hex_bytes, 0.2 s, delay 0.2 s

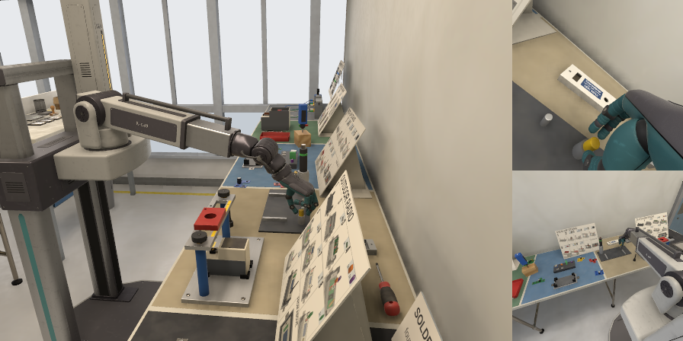R 130 535 1100, 0 100 0, 99 0 -14, 24, tips 15 29 121, 24 68 123, 6 69 122, -8 31 77, -18 32 69. Base. Camera 587, -1 34 94, 100 3 0

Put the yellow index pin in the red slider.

800800800800800800CDA7FF81E7FF8007C48018007CF800800800800800800800800800800
